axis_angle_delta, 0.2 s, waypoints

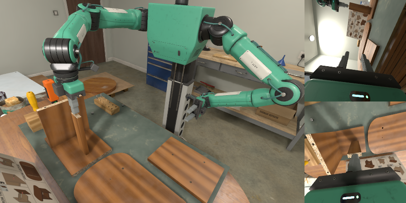R 741 -12 429, 0 0 -100, 8 100 0, 0. L 327 267 304, 100 -9 0, 0 -1 -100, 40. Base. Camera 970 473 772, -71 -47 -53, -59 81 6

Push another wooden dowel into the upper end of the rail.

right position: -0.1 -0.1 -1.9; rotation: -0.31 0.95 0.08 0.6; gripper: 0.0
left position: 0.2 0.0 0.0; rotation: 0.28 0.96 -0.01 0.1
base: 0.0 0.0 0.0
